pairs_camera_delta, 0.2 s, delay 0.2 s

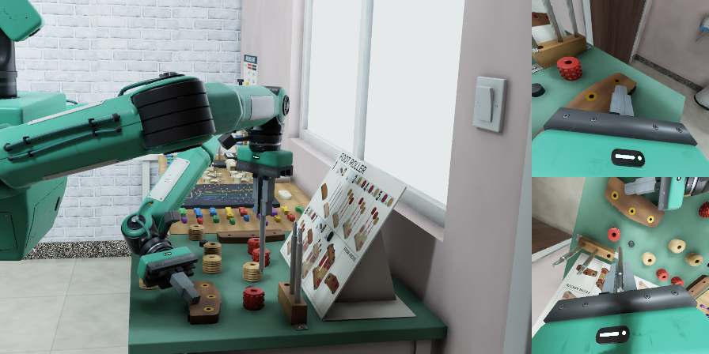R -5 63 1306, -3 98 20, -73 -16 66, 11. L -142 234 1272, 60 54 -59, -75 12 -65, 0. Camera 523, 3 -98 -20

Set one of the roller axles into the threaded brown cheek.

R: position x=-92 y=+7 z=+22 rotation rx=-0.2 ry=+2.5 rz=+0.8 grip=-11 | L: position x=+0 y=+5 z=+1 rotation rx=+0.8 ry=-0.2 rz=+0.8
